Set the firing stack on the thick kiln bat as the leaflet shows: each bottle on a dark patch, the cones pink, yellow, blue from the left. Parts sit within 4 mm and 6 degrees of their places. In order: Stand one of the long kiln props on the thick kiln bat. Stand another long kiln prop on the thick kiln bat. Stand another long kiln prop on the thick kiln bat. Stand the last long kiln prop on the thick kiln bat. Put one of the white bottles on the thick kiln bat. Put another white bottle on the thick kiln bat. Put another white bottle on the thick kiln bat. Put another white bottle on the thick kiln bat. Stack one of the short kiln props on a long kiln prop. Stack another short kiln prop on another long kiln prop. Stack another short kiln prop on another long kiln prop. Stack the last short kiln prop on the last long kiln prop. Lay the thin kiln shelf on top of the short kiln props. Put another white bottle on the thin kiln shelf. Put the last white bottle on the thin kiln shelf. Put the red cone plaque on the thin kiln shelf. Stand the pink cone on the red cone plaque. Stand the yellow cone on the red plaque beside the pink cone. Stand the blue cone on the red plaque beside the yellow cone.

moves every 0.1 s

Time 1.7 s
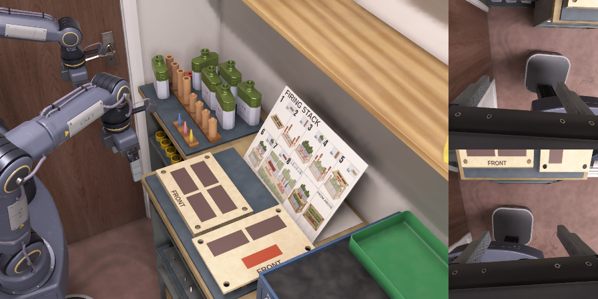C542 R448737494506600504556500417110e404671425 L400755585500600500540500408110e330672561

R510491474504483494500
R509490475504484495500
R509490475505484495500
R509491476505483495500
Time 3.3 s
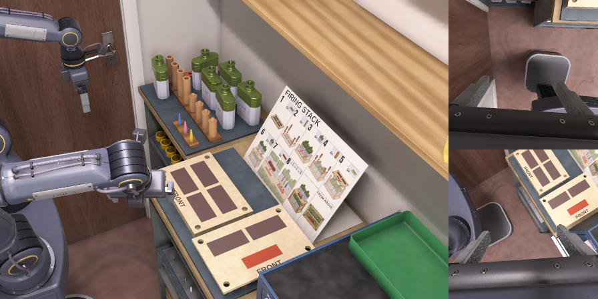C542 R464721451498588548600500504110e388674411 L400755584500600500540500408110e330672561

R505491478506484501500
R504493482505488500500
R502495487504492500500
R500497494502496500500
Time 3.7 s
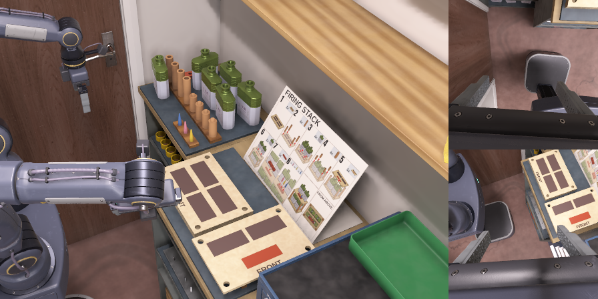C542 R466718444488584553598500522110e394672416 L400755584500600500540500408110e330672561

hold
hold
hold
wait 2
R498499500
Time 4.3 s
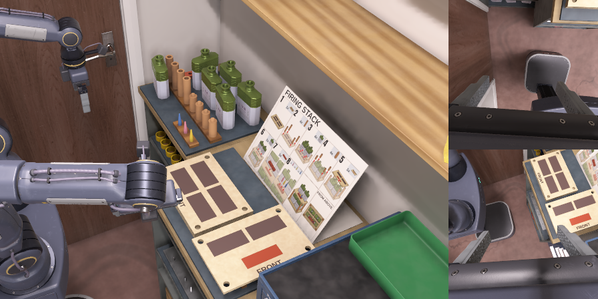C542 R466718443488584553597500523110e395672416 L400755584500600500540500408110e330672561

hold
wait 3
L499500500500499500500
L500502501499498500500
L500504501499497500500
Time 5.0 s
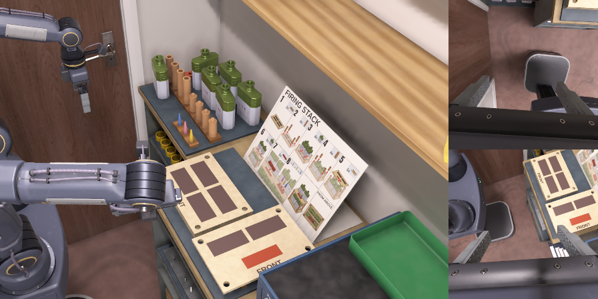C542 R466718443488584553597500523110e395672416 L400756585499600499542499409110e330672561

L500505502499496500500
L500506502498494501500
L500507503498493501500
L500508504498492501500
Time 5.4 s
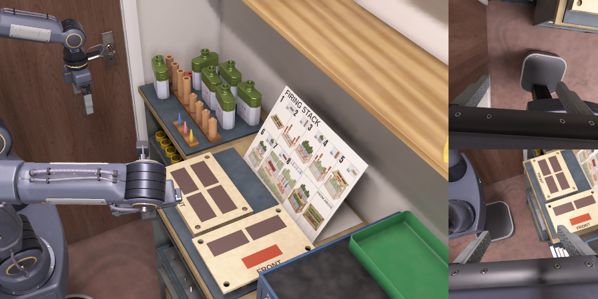C542 R466718443488584553597500523110e395672416 L401758586498600497549498413110e333672562

L500510504498490501500
L500510505499489501500
L499510506499489502500e512499500
L499510507500488502500e515498497
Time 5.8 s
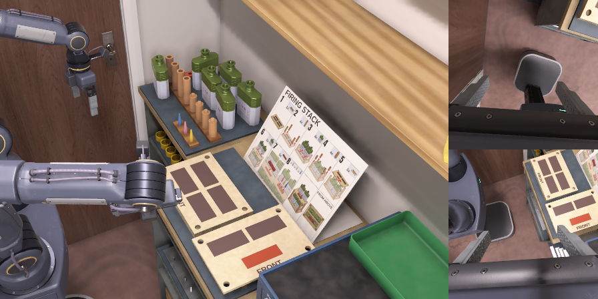C542 R466718443488584553597500523110e395672416 L401763588497600494561497421110e337672564

L499510508501485503500e517497495
L498510510502483503500e519496494
L497508511502484502500e516497493
L496506512503485502500e514497492
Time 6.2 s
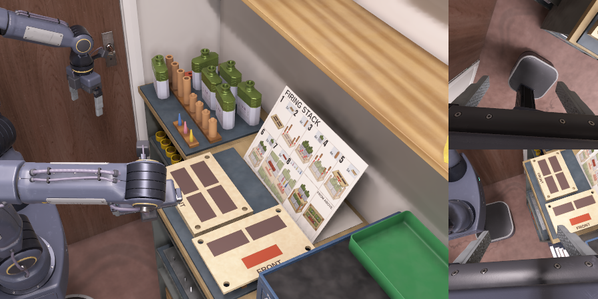C542 R466718443488584553597500523110e395672416 L401767592494600495577501436110e344670561

L496503513505485502500e513497490
L496500513506485501500e511497488
L496498514507484500500e510497485
L495495514507485499500e509497484
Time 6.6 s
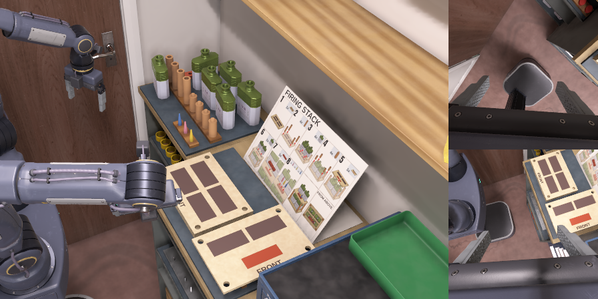C542 R466718443488584553597500523110e395672416 L400767597493600502590507456110e349669556

L495492515507486499500e508496484
L494491515507486498500e507497484
L494489515508486497500e505497483
L495487514508487497500e503498483
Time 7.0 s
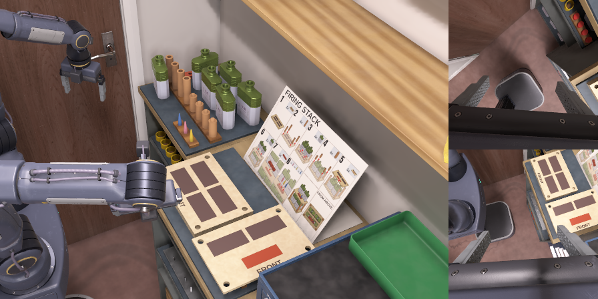C542 R466718443488584553597500523110e395672416 L398764603494599510597508475110e352668549

L495487512507489497500e502498484
L495487511507490497500
L495487510506491496500
L495488508505492496500
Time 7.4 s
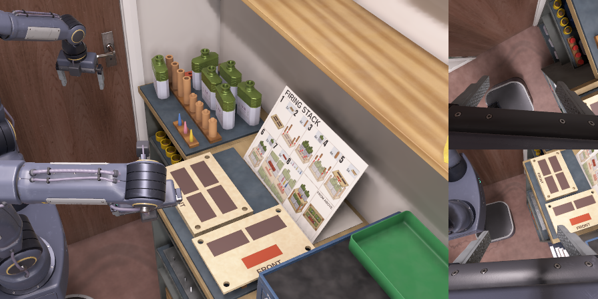C542 R466718443488584553597500523110e395672416 L396758609497598521600504494110e352667543

L495489507504493497500
L496492505503495498500
L497494504502497498500
L498497502502498499500
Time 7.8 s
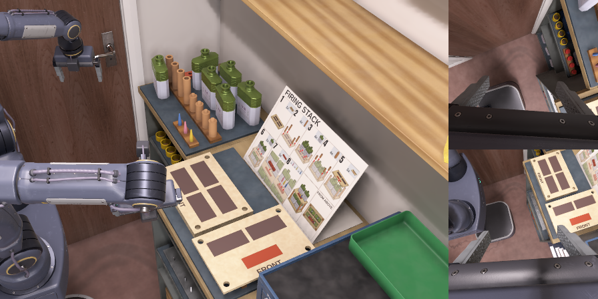C542 R466718443488584553597500523110e395672416 L395754611499597525600500502110e351667539

L499498501
hold
hold
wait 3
L498499499
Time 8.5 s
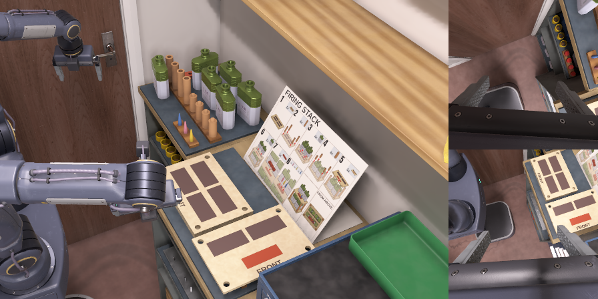C542 R466718443488584553597500523110e395672416 L395754612499596526600500503110e352667539

hold
L498500500
hold
hold
hold
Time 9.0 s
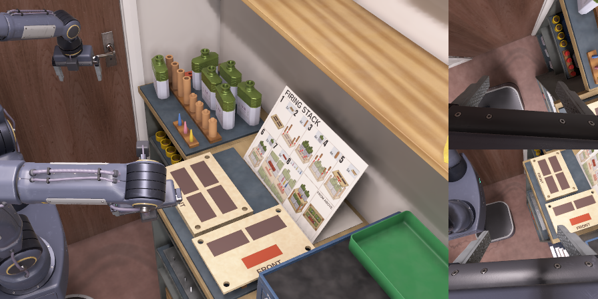C542 R466718443488584553597500523110e395672416 L395754612499597526600500503110e352667539

B502506494
B505515482
B509526470
B513536459
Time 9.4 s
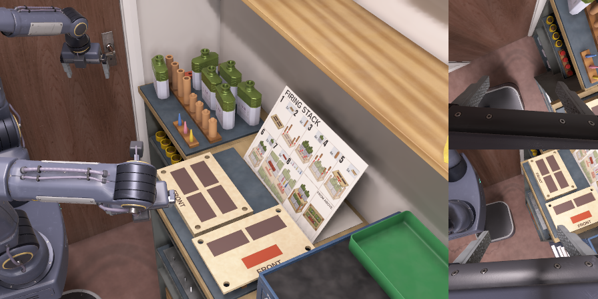C542 R462718444491584554599500516110e391672420 L402754617501596526600500496110e354667545

B516544449
B519550441
B522557432
B524560428
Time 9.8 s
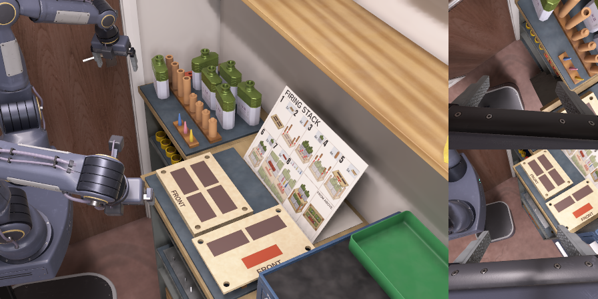C542 R454718448500584555600500500110e378672437 L422753628505596526598500480110e364667567

B524560428
B524562427
B523559430
B521555435
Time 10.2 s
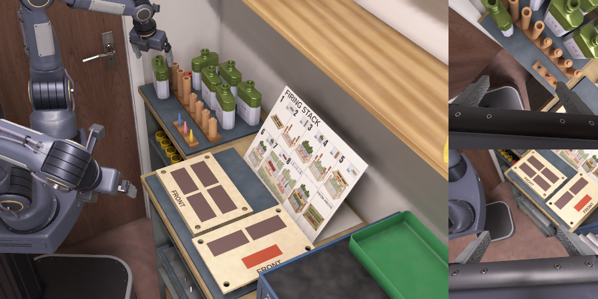C542 R443718456513584553597500476110e368672461 L455754639511597524590500457110e382667590

B519550440
B516542451
B513535460
B509525471
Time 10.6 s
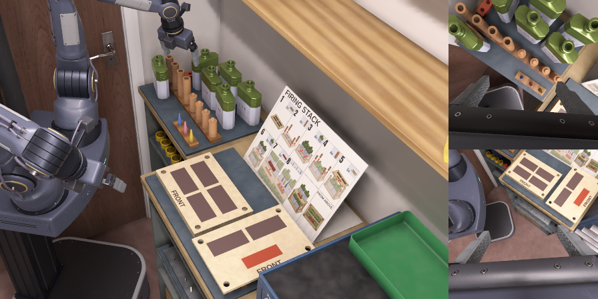C542 R438718462520584551593500464110e364672479 L474754641514597522584500446110e397667605

B504513484
hold
hold
hold
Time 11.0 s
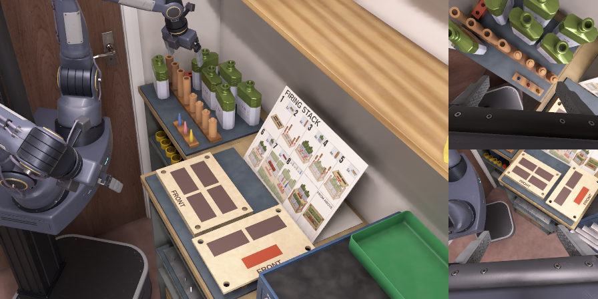C542 R436718462521584550592500461110e363672482 L477754641515596522582500443110e400667607

hold
hold
hold
hold
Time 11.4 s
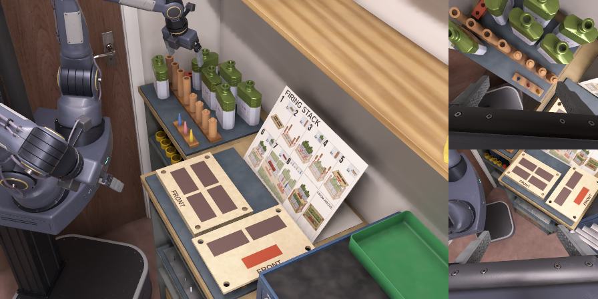C542 R437718463521584550592500461110e363672482 L478754641515596522582500443110e400667607

L498510509500495500460
L497521519499490500460
L497531527498486501460
L497535531498484501500
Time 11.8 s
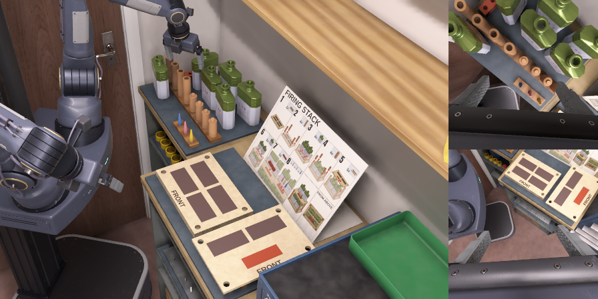C542 R437718463521584550592500461110e363672482 L477762648511597522589500455110e407668609

L497537533499482500500
L497538533499482500460
L497537532498483500460
L496535531498484500500
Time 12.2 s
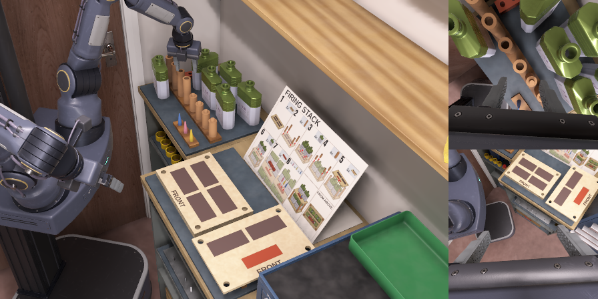C542 R437718463521584550592500461110e363672482 L476779661504598522598501479053e425673612

L496528525499486499500
L497520518499490499500
L498509509499495499500
hold
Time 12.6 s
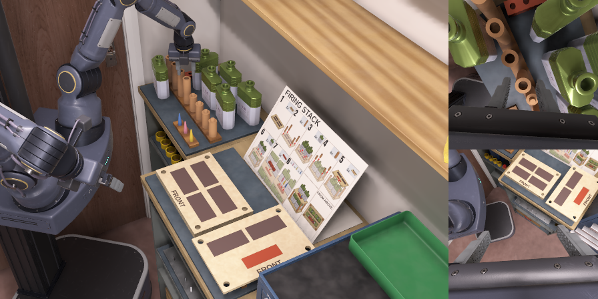C542 R437718463521584550592500461110e363672482 L475788669501598520600500495042e435677616

hold
hold
L499500501
L499506500501500500500
L500517500
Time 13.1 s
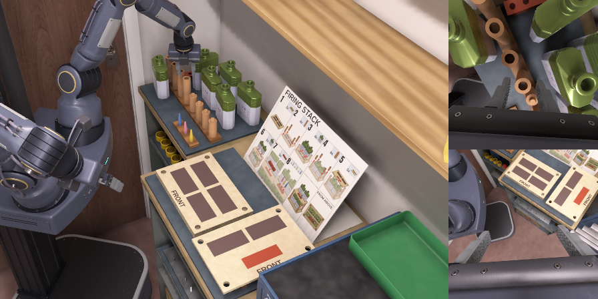C542 R437718463521584550592500462110e363672482 L475789669501598521600500495042e435678616

L500525500
L499528500
L498522500500500500500
L498513500
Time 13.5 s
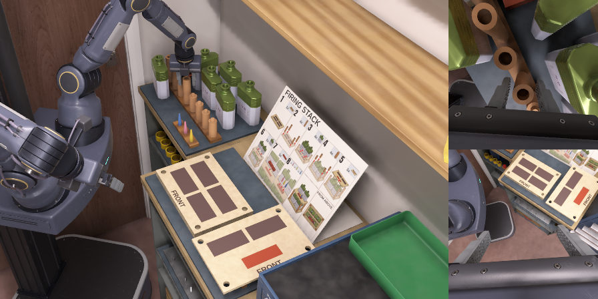C542 R437718463521584550592500461110e363672482 L475800669501598521600500495042e443683618

L500505500
L499502500
hold
hold
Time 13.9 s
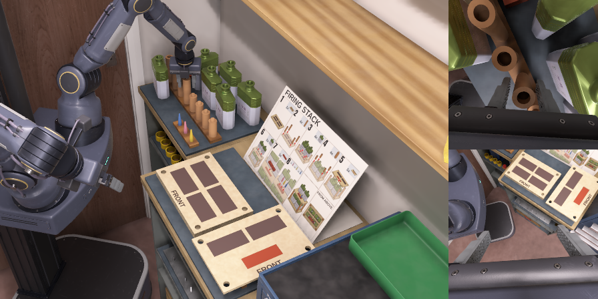C542 R437718463521584550592500461110e363672482 L475802669501598521600500495042e444684618

L500499500500500500495
hold
hold
L499499500500500500495
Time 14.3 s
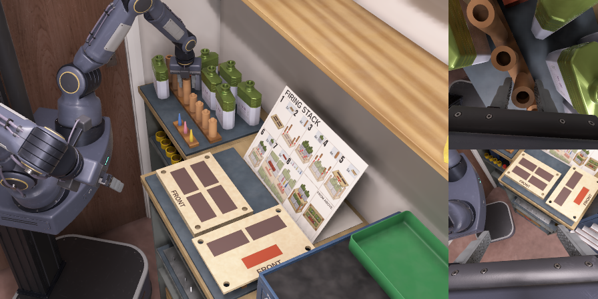C542 R437718463521584550592500461110e363672482 L475802669501598521600500495032e444684618

hold
L499500500500500500495
hold
L499500501500500500495
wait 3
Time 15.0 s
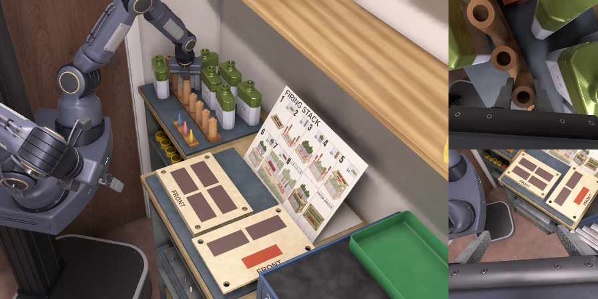C542 R437718463521584550592500461110e363672482 L475802669501598521600500495030e444684618

hold
L499491500
L499480499
L500466497500501500500
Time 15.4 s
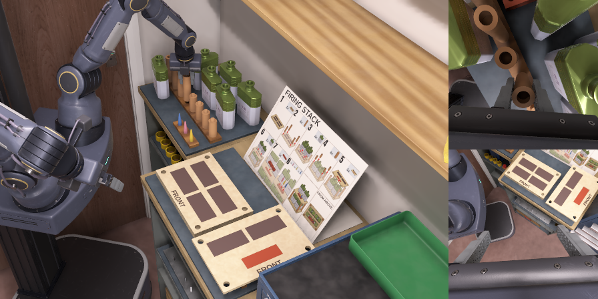C542 R437718463521584550592500461110e363672482 L475796669501598521600501495029e441682617

L501455495
L502449491500502500500
L504448486500503500500
L509456476500505500500
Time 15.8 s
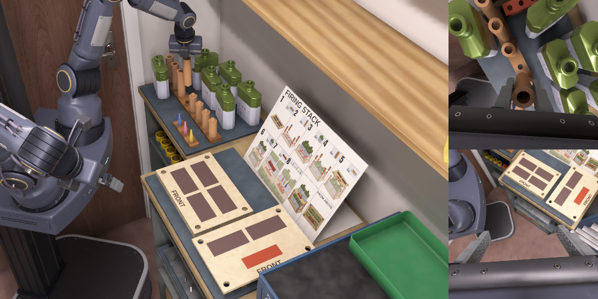C542 R437718463521584550592500462110e363672482 L477775664502598521600500491029e427673613

L513468465500508500500
L516482456500510500500
L517493450500511500500
L518499449500511500500
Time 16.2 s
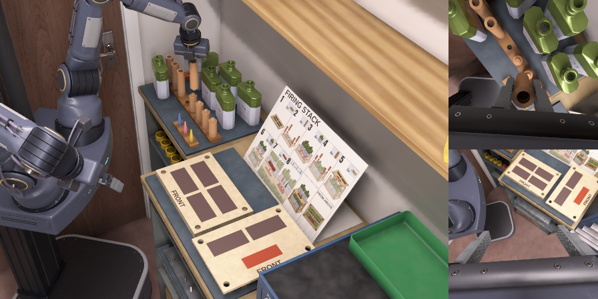C542 R437718463521584550592500461110e363672482 L485768644505598521597500476029e420671606

L519500448500511500500
L518499448500511500500
L518499448499512500500
L519502448499512500500e507506476
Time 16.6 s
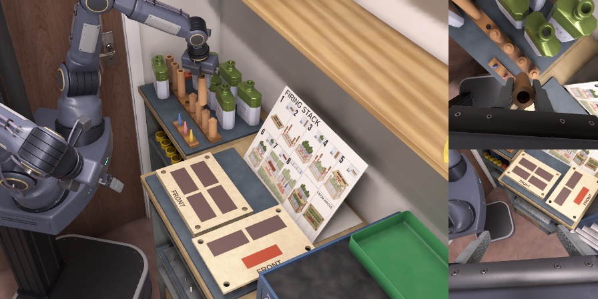C542 R437718463521584550592500461110e363672482 L493768622508598520592500460029e421672597

L519505448499511500500
L519507448500511500500
L518508449500511499500
L518509450499511499500
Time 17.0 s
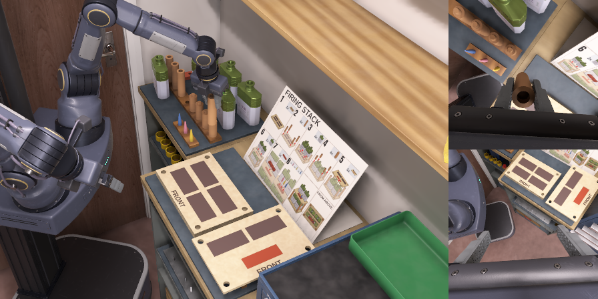C542 R437718463521584550592500461110e363672482 L501772599511598518584501445029e426676586

L518510450499511500500
L518510450500512500500
L518510450500512499500
L517509451499511499500
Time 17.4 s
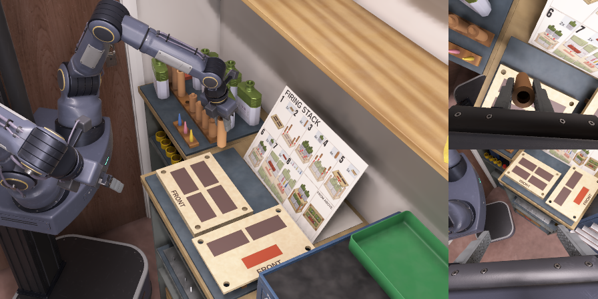C542 R437718463521584550592500461110e363672482 L509777577514598516573501432029e431683576

L518509450499511500500
L519509449500511500500
L518510450500511500500
L518510451499511499500
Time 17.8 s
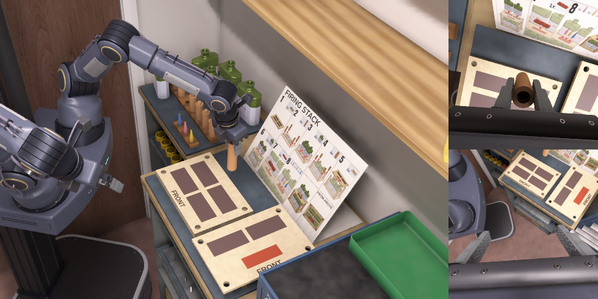C542 R437718462521584550592500461110e363672482 L517781557516598514562501422029e438692567

L518510450499511499500
L517512452499511500500
L516516454499510500500
L513521467499507499500
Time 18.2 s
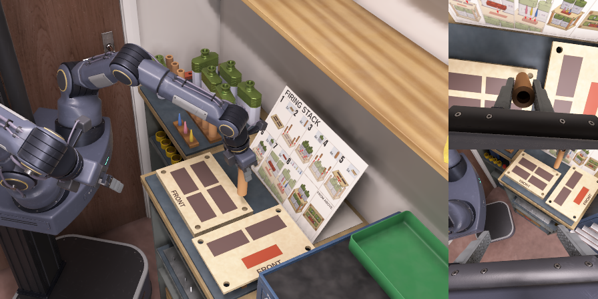C542 R437718462521584550592500461110e363672482 L525788533518598510548500412029e445706560

L508521481500505499500
L503512494
L500503499
L499499501
hold
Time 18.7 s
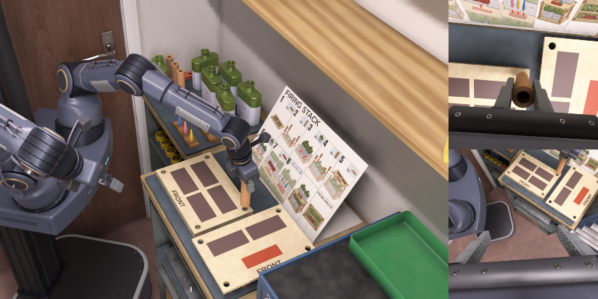C542 R437718463521584550592500462110e362672482 L527793530519598510545500411029e448712557

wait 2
L499498502
hold
L500498502
hold
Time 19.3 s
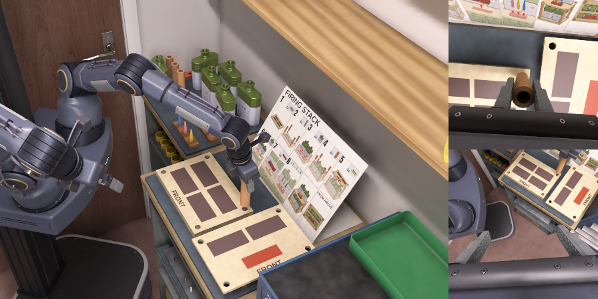C542 R437718462521584550592500461110e363672482 L527793530519598510545500411029e448712557

hold
hold
L499504501499500500500
L498509501
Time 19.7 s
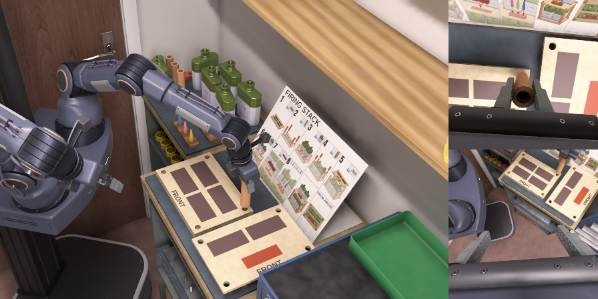C542 R437718462521584550592500461110e363672482 L527795530519598509545500411029e448712557

L498510502
L499507501
L499507501
L499507501
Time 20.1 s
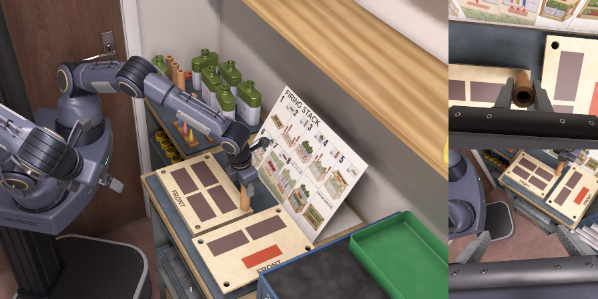C542 R437718462521584550592500461110e363672482 L527799530519598509545500411029e449713557

L499504501
hold
hold
L499500501499500500511
hold
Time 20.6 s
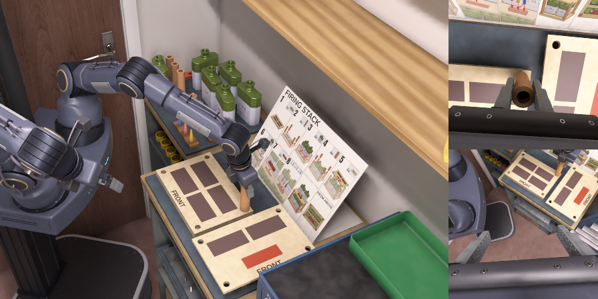C542 R437718463521584550592500462110e363672482 L527799530519598509545499411029e449714557

hold
hold
hold
hold
L499491501
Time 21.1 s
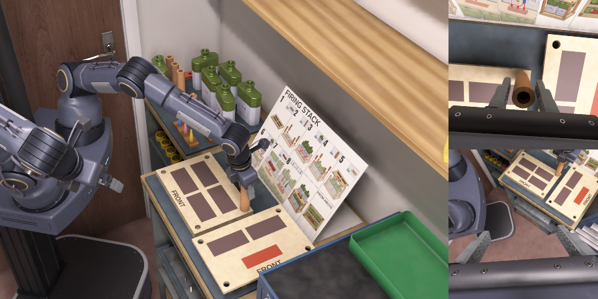C542 R437718462521584550592500461110e363672482 L526799530519598509545499411040e449714557

L499477501e495493500
L498465506500501499500
L494459516500502500500
L489465529500504501500
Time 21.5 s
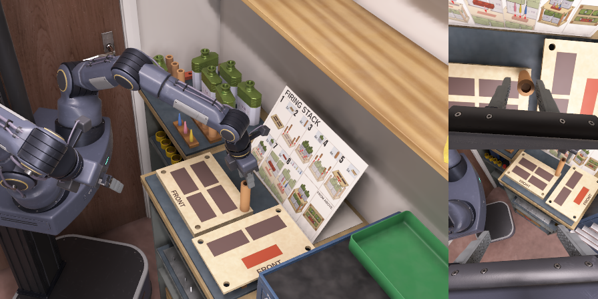C542 R437718462521584550592500462110e363672482 L526786533519598508544499410040e445706559

L484480540500506502500
L481492548499507502500
L479498551499507502500
L480500550500507502500
